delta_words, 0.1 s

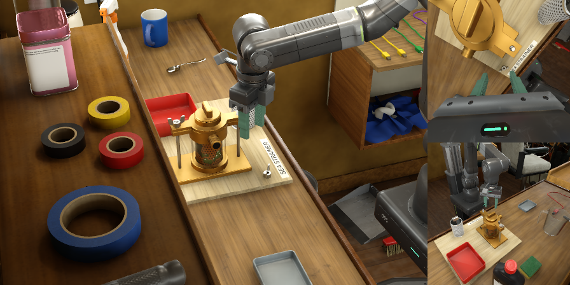R 60 909 1288, 0 100 0, 59 0 81, 48. Base. Camera 1959, -2 59 80, 100 3 0

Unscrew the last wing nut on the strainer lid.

R left 42 up 37 away 5 cw 15 B500500500
